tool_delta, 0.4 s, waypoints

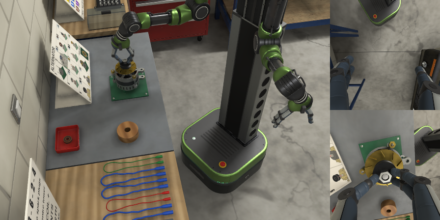R -241 1244 1407, 5 100 1, 100 -5 6, 25, tips 0 -21 145, 12 21 147, -12 20 146. L 493 1184 938, 0 100 0, 100 0 6, 126, tips 0 75 145, 12 -74 147, -12 -74 147. Base. Camera 1439, -2 76 65, 100 3 0

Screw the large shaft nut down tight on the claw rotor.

R500498499501500485493t500506499i500495500m500497500 B500500500
